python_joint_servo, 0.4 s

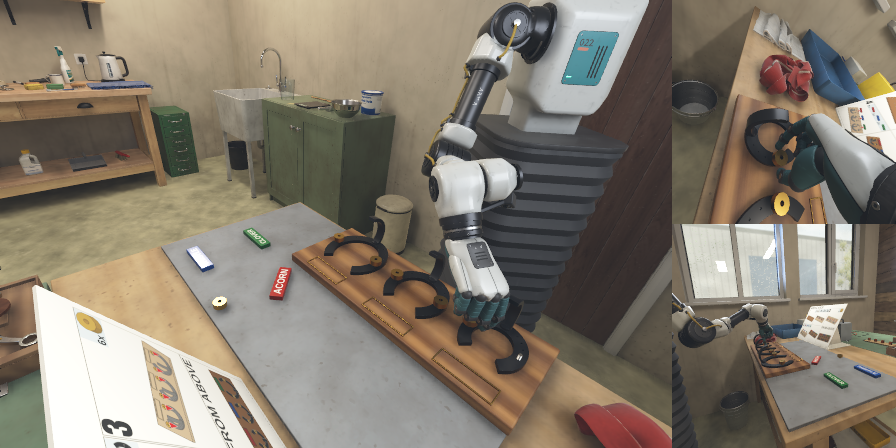R joints 18 18 92 31 -75 -20, 526 -304 57, 0 0 -100, 93 36 0, 13, tips 5 27 124, 24 64 126, 6 45 69, -10 42 62, -22 41 56. Torso joints 442. Base. Camera 929 -525 447, -87 -4 -50, -7 100 5
arm.servo_j([0.306, 0.322, 1.603, 0.541, -1.301, -0.346])
arm.gripper.move(0.013)
arm.move_thumb(0.005, 0.027, 0.124)
arm.move_index(0.024, 0.064, 0.126)
arm.move_middle(0.006, 0.045, 0.069)
arm.move_ring(-0.010, 0.042, 0.062)
arm.move_little(-0.022, 0.041, 0.056)
torso.move(0.442)
base.move(0.000, 0.000, 0.000)

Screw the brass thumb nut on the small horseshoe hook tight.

arm.gripper.move(0.000)
arm.move_thumb(0.007, 0.042, 0.123)
arm.move_index(0.025, 0.049, 0.123)
arm.move_little(-0.021, 0.041, 0.055)
